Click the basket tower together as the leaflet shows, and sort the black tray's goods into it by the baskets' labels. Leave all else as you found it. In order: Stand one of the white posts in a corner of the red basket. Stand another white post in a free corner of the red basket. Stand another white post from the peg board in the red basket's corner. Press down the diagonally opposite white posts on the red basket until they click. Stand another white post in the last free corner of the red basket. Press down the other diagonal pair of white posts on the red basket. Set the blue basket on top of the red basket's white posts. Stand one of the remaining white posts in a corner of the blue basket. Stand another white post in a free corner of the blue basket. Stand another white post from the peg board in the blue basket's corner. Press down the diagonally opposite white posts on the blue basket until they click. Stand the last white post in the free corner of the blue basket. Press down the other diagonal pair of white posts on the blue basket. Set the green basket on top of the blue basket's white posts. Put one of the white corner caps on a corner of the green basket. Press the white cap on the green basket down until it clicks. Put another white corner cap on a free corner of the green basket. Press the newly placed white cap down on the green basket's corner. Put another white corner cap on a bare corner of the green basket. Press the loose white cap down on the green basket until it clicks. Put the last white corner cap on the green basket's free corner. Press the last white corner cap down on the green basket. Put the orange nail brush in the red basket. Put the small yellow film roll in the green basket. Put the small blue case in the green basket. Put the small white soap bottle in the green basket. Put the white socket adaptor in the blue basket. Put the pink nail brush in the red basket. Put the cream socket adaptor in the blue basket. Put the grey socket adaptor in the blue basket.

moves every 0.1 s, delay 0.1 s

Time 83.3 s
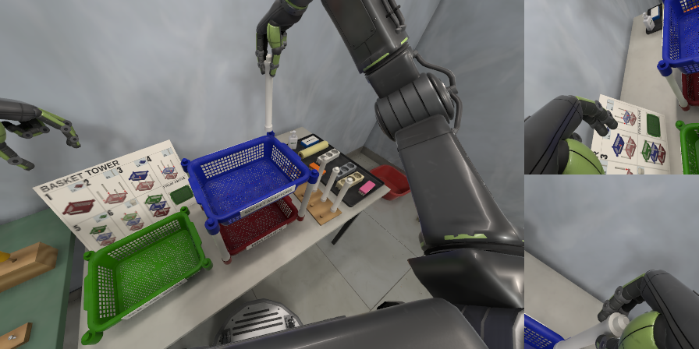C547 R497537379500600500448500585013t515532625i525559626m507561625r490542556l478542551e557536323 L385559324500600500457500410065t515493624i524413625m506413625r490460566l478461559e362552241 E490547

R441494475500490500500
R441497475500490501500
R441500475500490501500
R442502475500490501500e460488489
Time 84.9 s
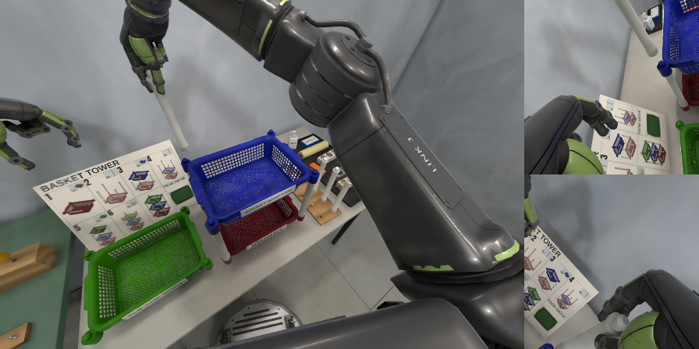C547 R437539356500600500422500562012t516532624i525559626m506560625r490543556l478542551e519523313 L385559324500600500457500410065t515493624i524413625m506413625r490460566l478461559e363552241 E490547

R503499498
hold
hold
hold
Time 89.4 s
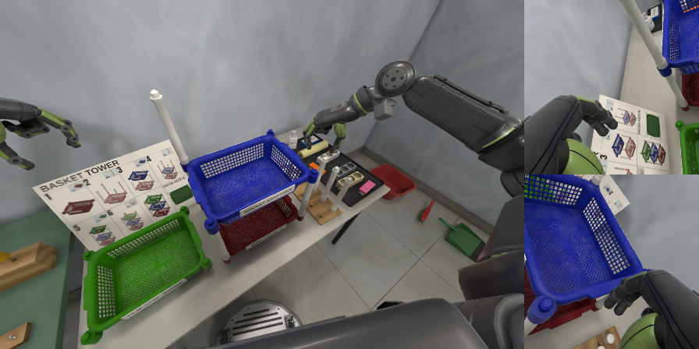C547 R543585358499600500407499536051t515514624i523580626m506580626r490540566l479539560e612552294 L385559324500600500457500410065t515493624i524413625m506413625r490460566l478461559e362552241 E490547

R556530501500495499500
R552531501500495499500
R540533500500496499500
R526533500501496499500
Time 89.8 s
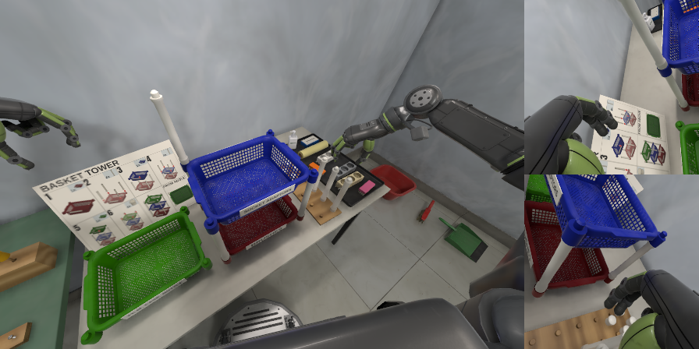C547 R568599358499600500404499529051t515514624i523580626m506580626r490540566l479539560e618557285 L385559324500600500457500410065t515493624i524413625m506413625r490460566l478461559e362552241 E490547

R513520500
R503506499
R499499499500500500500
hold
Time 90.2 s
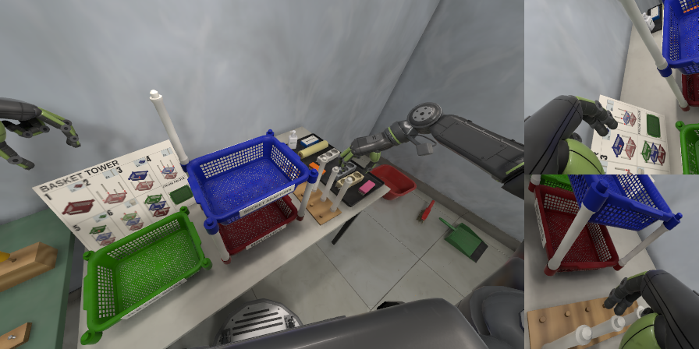C547 R575608358500600501403500526051t515514624i523580626m506580626r490540566l479539560e618558283 L385559324500600500457500410065t515493624i524413625m506413625r490460566l478461559e362552241 E490547

hold
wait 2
R499499499
R498498499
hold
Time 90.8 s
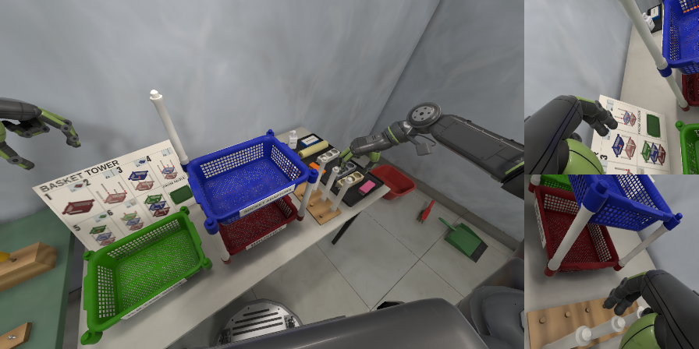C547 R575608358500600500403500526051t515514624i523580626m506580626r490540566l479539560e618559283 L385559324500600500457500410065t515493624i524413625m506413625r490460566l478461559e362552241 E490547

hold
hold
R501513497t500505500i500495500m500495500
R501526495
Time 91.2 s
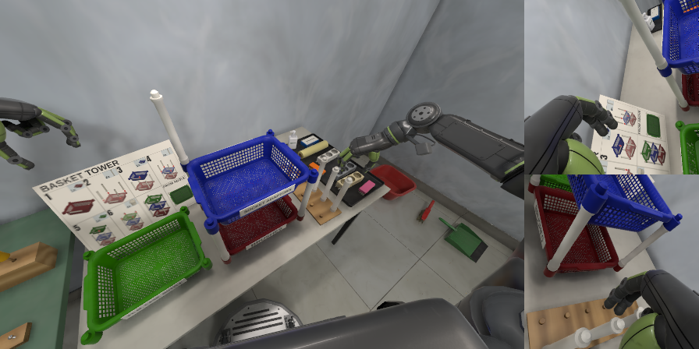C547 R575608358500600501403500526051t515514624i523579626m506580626r490540566l479539560e618559283 L385559324500600500457500410065t515493624i524413625m506413625r490460566l478461559e362552241 E490547

R501528496t500505500i500494500m500495500e500504499
R501526498t500504500i500494500m500495500e499502501
R500526499t500504500i500494500m500495500
R499524499i500494500m500495500
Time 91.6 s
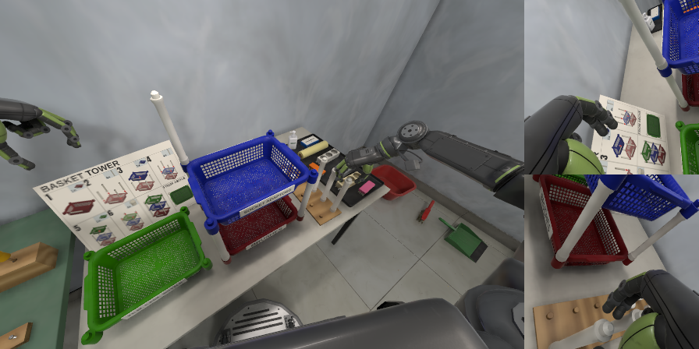C547 R575622357500600500403500526037t515520624i523572626m506573626r490540566l479539560e618561283 L385559324500600500457500410065t515493624i524413625m506413625r490460566l478461559e362552241 E490547

R500514499t500504500i500494500m500495500
Rt500504500i500494500m500495500
R500499499t500504500i500494500m500495500
Rt500504500i500494500m500495500
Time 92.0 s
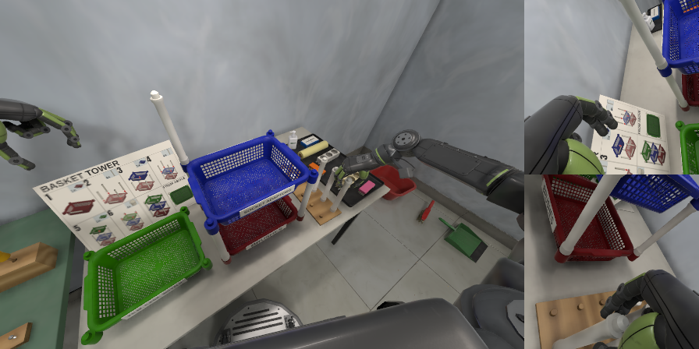C547 R575627357500600500403500526026t515524624i523564626m506566626r490540566l479539560e617562284 L385559324500600500457500410065t515493624i524413625m506413625r490460566l478461559e362552241 E490547

Rt500504500i500493500m500495500
Rt500504500i500493500m500494500
Rt500502500m500494500
R500498499t500499500i500499499m500494500
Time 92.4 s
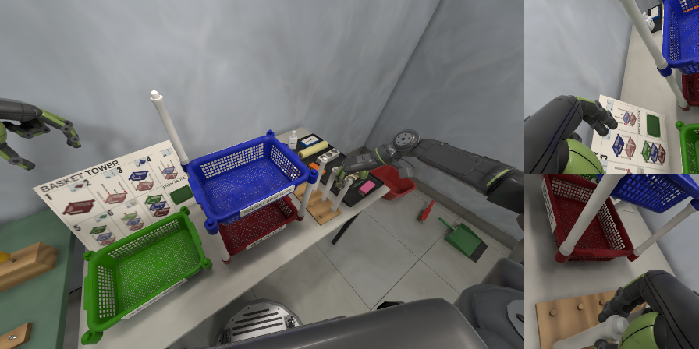C547 R575627357500600500403500526017t515527625i524558627m506560626r490540566l479539560e618562284 L385559324500600500457500410065t515493624i524413625m506413625r490460566l478461559e362552241 E490547

R500491499m500494500
R500481499t500501500m500494500
R496469495t500508499i499495499m500498499
R490460488500499500500t501516496i499492498m500496497r500500498l500501498
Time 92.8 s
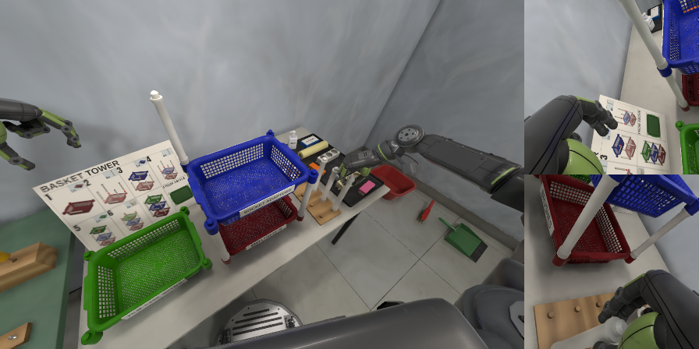C547 R575622357500600500403500526016t515525625i524557625m506554627r490540566l479539560e618561283 L385559324500600500457500410065t515493624i524413625m506413625r490460566l478461559e362552241 E490547

R482455478t502523493i498489496m500493494r500500497l501500497
R474454470500498500500t502519495i498491497l501500497
R469456465500498500500t502518495i498490497r500500497l501500497
R466459463499498500500t502520494i498489496m499491496r500500497
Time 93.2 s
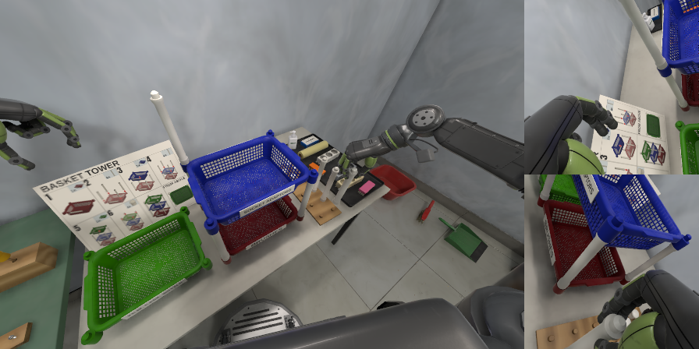C547 R565602347500600501403500524013t515528624i524556626m507556625r490540563l479539557e621557278 L385559324500600500457500410065t515493624i524413625m506413625r490460566l478461559e362552241 E490547

R464461462499498500500t502523493i497488495m499489495l500500498
R463462462500498500500t503524492i497488495r500500497l500500498
R462463462500498500500l500501498
R461463463499497500500m498489494r500501497l500501498
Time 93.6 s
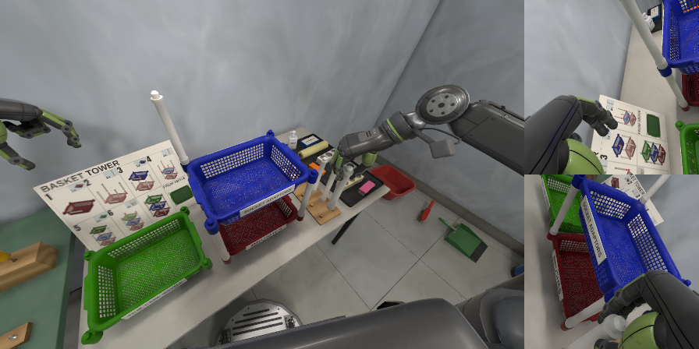C547 R549585331501600501402500521013t515528624i524556626m507555625r490540559l479539554e622554275 L385559324500600500457500410065t515493624i524413625m506413625r490460566l478461559e362552241 E490547

R460463465e490490520
R458463467499498501500e486486527
R456463470500498501500r500501499l500501499
R453464474500498500500t503520494i497489496m500491496
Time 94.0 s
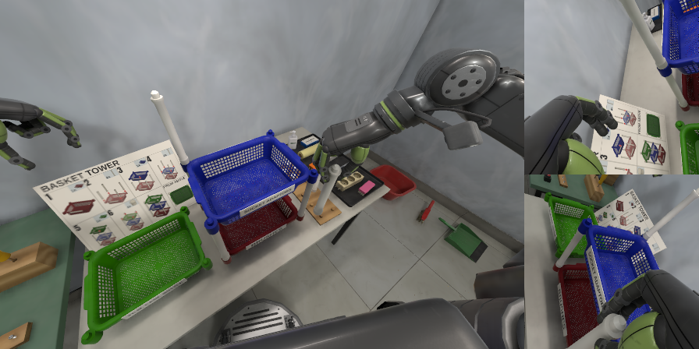C547 R530569316500600500401500517012t515528624i525556626m506555625r490541557l479540552e618549283 L385559324500600500457500410065t515493624i524413625m506413625r490460566l478461559e362552241 E490547

R450465479500498500500t503516495i497491496m500493496l500501499
R447466483499498501500r499501499l500501499
R445468487499498501500t503519495i497489496m499491496e451468538
R444470491500498501500t503522493i498488495r499501499e447466531
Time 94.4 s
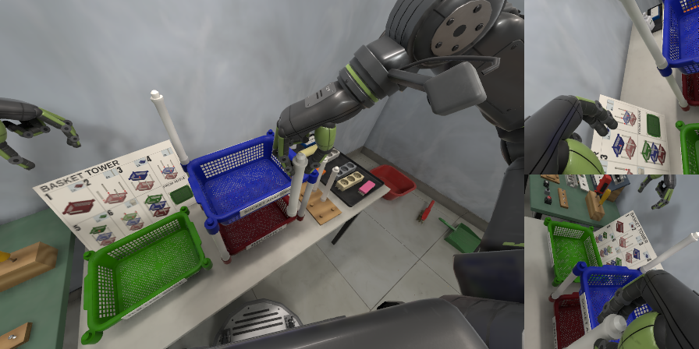C547 R507553308500600500401500514013t515528624i524556626m506555625r490542556l478542551e602539303 L385559324500600500457500410065t515493624i524413625m506413625r490460566l478461559e362552241 E490547

R443472493500498501500t503524492i497487495m499490495e443466524
R442474495500498501500r500501500
R444478496500498501500
R449484497501498500500
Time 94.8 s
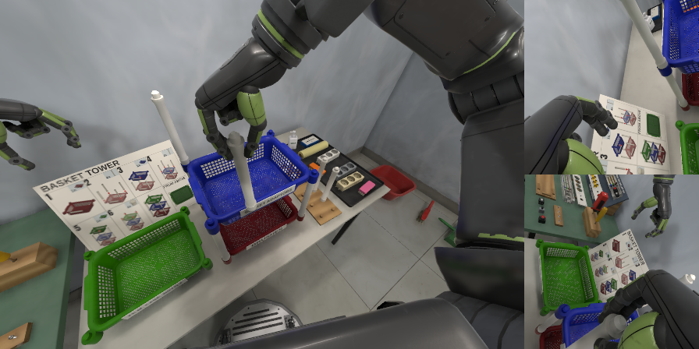C547 R482542305500600500401500511012t515528624i523557626m505555625r490543556l478542551e578524314 L385559324500600500457500410065t515493624i524413625m506413625r490460566l478461559e363552241 E490547

R458492496
R469498495500499501500
R485500496t502520494i498487495m500492496
R497499498t501517495i499488496m500493497
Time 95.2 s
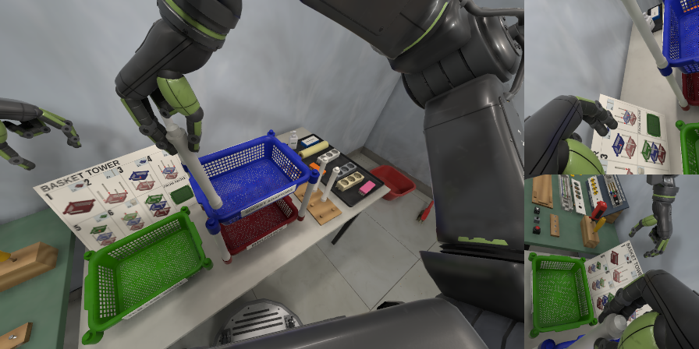C547 R464539304501600500400501509012t515529624i523557626m505555625r490543556l478542551e559518317 L385559324500600500457500410065t515493624i524413625m506413625r490460566l478461559e363552241 E490547

Rt501516495i499489496m500494497
R502499499
hold
hold
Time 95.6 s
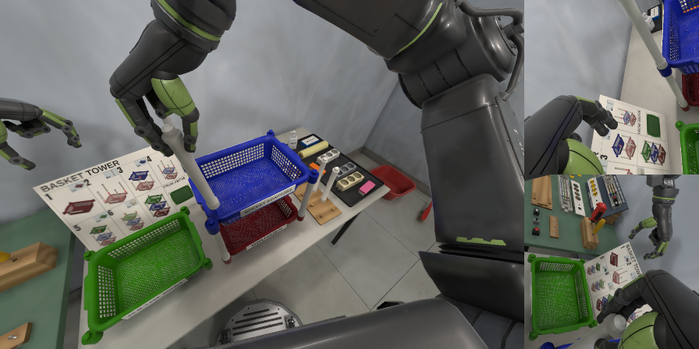C547 R464539304500600500400500509012t515528624i525556626m506555625r490543556l478542551e557518317 L385559324500600500457500410065t515493624i524413625m506413625r490460566l478461559e363552241 E490547

hold
R503499499
hold
hold
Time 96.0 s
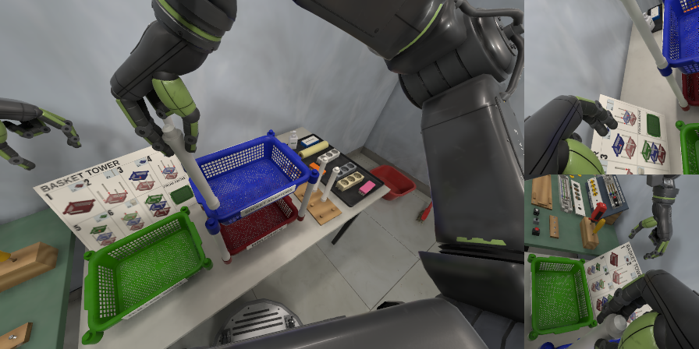C547 R464539304500600500400500509012t515528624i525556626m506555625r490543556l478542551e558518317 L385559324500600500457500410065t515493624i524413625m506413625r490460566l478461559e363552241 E490547

hold
hold
R502507494496500504500
R504514489493500506500e513515505
R504513492494500504500e510510503
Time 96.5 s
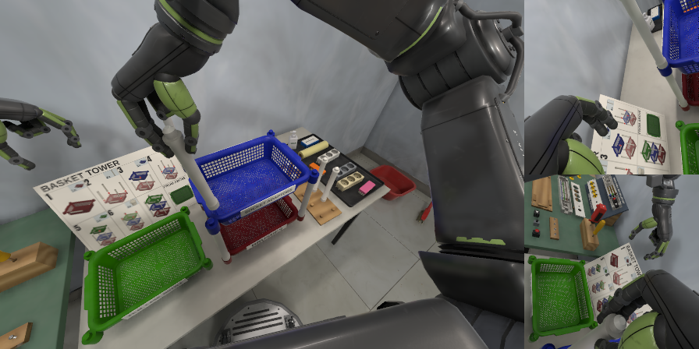C547 R464541303498600498400498509012t515528624i525556626m506555625r490543556l478542551e559520318 L385559324500600500457500410065t515493624i524413625m506413625r490460566l478461559e363552241 E490547

R502508497498500502500e504506502
R501506498
R501507498
R501508499
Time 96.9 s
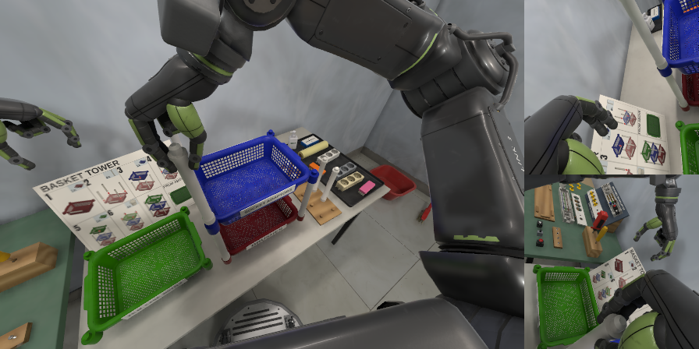C547 R464545301494600493401495509012t515528624i525556626m506555625r490543556l478542551e562523318 L385559324500600500457500410065t515493624i524413625m506413625r490460566l478461559e362552241 E490547

R502507500
R502504499t503517496i497489496
R502501499t503518495i497488495
Rt504520494m500492496
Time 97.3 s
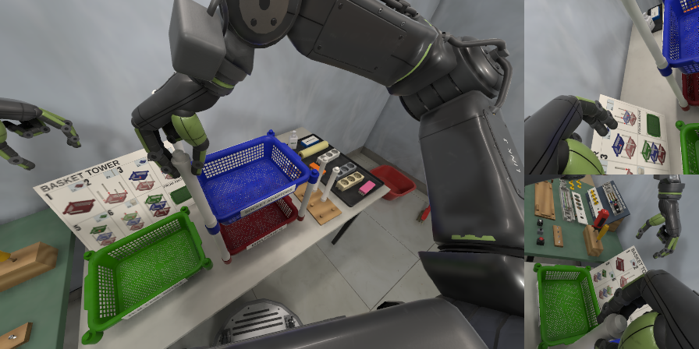C547 R464548301494600493401494509012t515528624i525556626m505555625r490543556l478542551e562525319 L385559324500600500457500410065t515493624i524413625m506413625r490460566l478461559e363552241 E490547

Rt504523493i496486494
Rm500491496
Rt503518495i497489496m500493497
Rt501506499i500496499m500498499
